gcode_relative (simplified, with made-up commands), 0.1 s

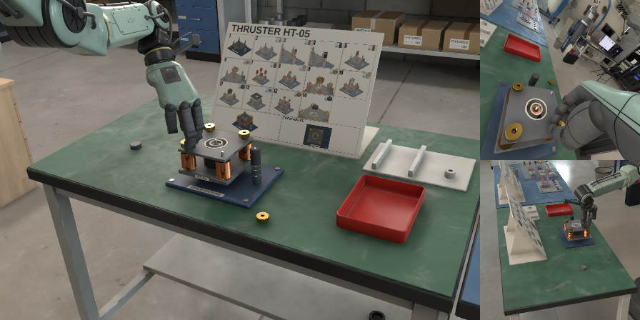R 599 185 111, 1 0 -100, -34 -94 -1, 9, tips 27 45 147, 30 65 147, 9 81 151, -14 52 68. Base. Camera 18 -589 565, 60 64 -47, 71 -71 -5

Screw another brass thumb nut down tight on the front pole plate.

G91 G1 X-0.5 Y0.1 Z0.2 A0.0 B0.0 C7.6 S29.0
M100 (thumb) -3.1 -5.3 1.2
M100 (index) 0.5 7.0 1.1
M100 (ring) 0.0 -1.5 4.0
